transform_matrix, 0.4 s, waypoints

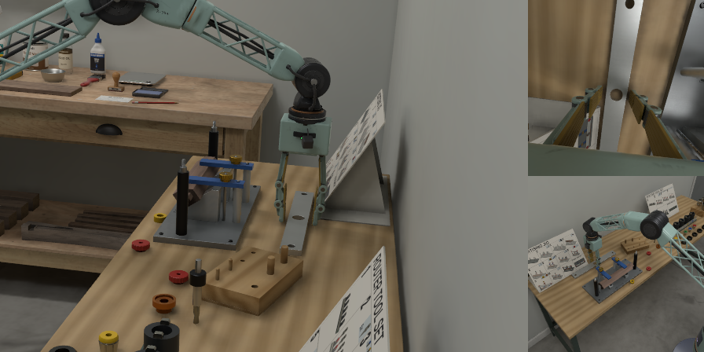R 1014 -164 877, 0 0 -100, -92 39 0, 68. Camera 386 -1909 1558, 28 91 -30, 96 -27 6
matrix: -0.392 -0.920 -0.001 1.014 -0.920 0.392 0.001 -0.164 -0.001 0.001 -1.000 0.877; gripper: 0.068

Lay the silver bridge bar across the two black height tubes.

matrix: -0.392 -0.920 0.001 1.014 -0.920 0.392 0.001 -0.164 -0.001 0.000 -1.000 0.876; gripper: 0.028
